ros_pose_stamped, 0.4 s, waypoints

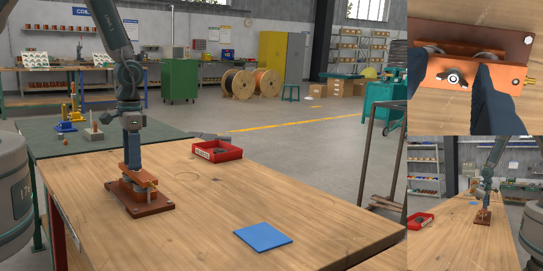R 432 67 108, -1 -1 -100, -21 98 -1, 52. Base. Camera 444 -904 432, 20 95 -25, 98 -20 2
pose: {position: {x: 0.4315, y: 0.0670, z: 0.1075}, orientation: {x: 0.103, y: -0.995, z: 0.004, w: 0.004}}
gripper: {position: 0.0522}
base: {forward: 0.0000, left: 0.0000, turn_left: 0.000}

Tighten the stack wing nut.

pose: {position: {x: 0.4441, y: 0.0685, z: 0.1015}, orientation: {x: 0.103, y: -0.995, z: 0.003, w: 0.004}}
base: {forward: 0.0000, left: 0.0008, turn_left: 0.000}
